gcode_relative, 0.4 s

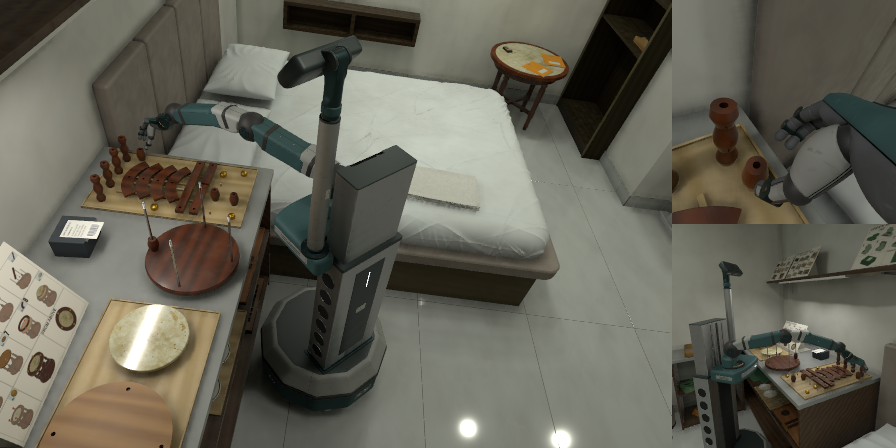R 822 340 867, 8 46 -88, 98 -18 0, 50, tips 15 14 125, 24 80 126, 6 80 125. Base. Camera -781 835 2048, 49 -51 -71, -63 -77 11

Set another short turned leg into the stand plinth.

G91 G1 X1.6 Y14.6 Z-34.0 A-0.1 B0.0 C0.8 S50.4
